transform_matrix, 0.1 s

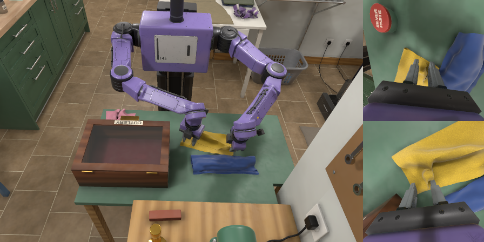R 482 77 27, -11 -3 -99, 44 89 -8, 36. L 508 269 28, -32 0 -95, 95 1 -32, 26. Base. Camera 1200 9 931, -68 2 -73, -1 100 4
right matrix: -0.890 0.441 -0.113 0.482 0.447 0.894 -0.035 0.077 0.086 -0.081 -0.993 0.027; gripper: 0.036
left matrix: -0.013 0.946 -0.323 0.508 1.000 0.014 0.000 0.269 0.005 -0.323 -0.946 0.028; gripper: 0.026
base: 0.000 0.000 0.000

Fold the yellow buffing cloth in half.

right matrix: -0.931 0.364 -0.016 0.493 0.364 0.928 -0.078 0.076 -0.013 -0.078 -0.997 0.030; gripper: 0.039
left matrix: 0.009 0.987 -0.162 0.524 1.000 -0.009 0.000 0.268 -0.002 -0.162 -0.987 0.033; gripper: 0.029
